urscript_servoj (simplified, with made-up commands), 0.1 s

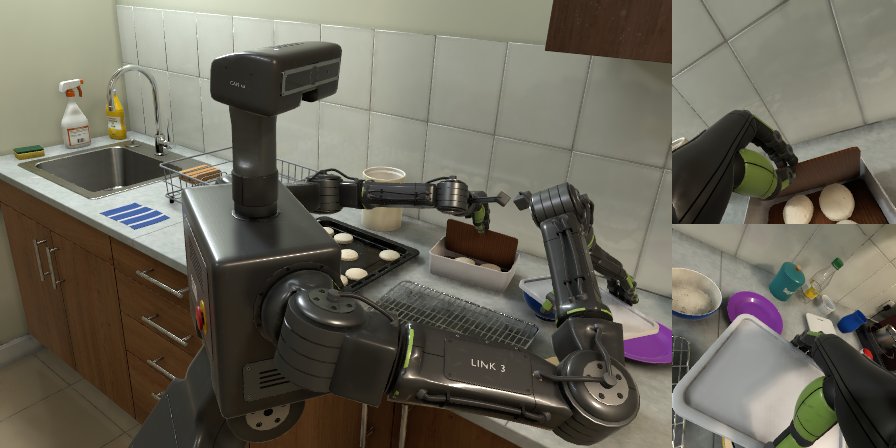R joints 77 29 -56 100 47 -101 56, 556 -123 1074, 1 -1 -100, 100 -5 1, 96, tips 16 -26 115, 22 120 115, 4 120 117, -12 120 114, -28 112 97. L joints 72 41 -69 89 15 -86 92, 664 305 1025, 44 13 -89, -62 -67 -41, 0, tips 14 -38 124, 23 -51 125, 6 -53 125, -10 -42 56, -22 -41 51. Torso joints 430. Base. Camera -159 -734 1575, 35 85 -40, 93 -37 3
right: servoj([1.3386, 0.5077, -0.9824, 1.7411, 0.8160, -1.7543, 0.9766])
right: rq_move(0)
right: set_thumb([0.016, -0.026, 0.115])
right: set_index([0.022, 0.120, 0.115])
right: set_middle([0.004, 0.120, 0.117])
right: set_ring([-0.012, 0.120, 0.114])
right: set_little([-0.028, 0.112, 0.097])
left: servoj([1.2567, 0.7087, -1.2088, 1.5575, 0.2616, -1.4933, 1.6083])
left: rq_move(255)
left: set_thumb([0.014, -0.038, 0.124])
left: set_index([0.023, -0.051, 0.125])
left: set_middle([0.006, -0.053, 0.125])
left: set_ring([-0.010, -0.042, 0.056])
left: set_little([-0.022, -0.041, 0.051])
set_torso([0.430])
set_base([0.000, 0.000, 0.0000])

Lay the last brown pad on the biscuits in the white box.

right: servoj([1.3390, 0.5056, -0.9834, 1.7350, 0.8154, -1.7517, 0.9740])
right: set_thumb([0.013, -0.023, 0.116])
right: set_index([0.021, 0.111, 0.119])
right: set_middle([0.005, 0.114, 0.119])
right: set_ring([-0.012, 0.114, 0.116])
left: servoj([1.2506, 0.7071, -1.2104, 1.5490, 0.2604, -1.4855, 1.6094])
left: set_thumb([0.017, -0.049, 0.120])
left: set_index([0.022, -0.044, 0.123])
left: set_middle([0.006, -0.048, 0.122])
left: set_ring([-0.011, -0.042, 0.057])
left: set_little([-0.021, -0.041, 0.051])
set_base([0.000, 0.000, -0.0001])
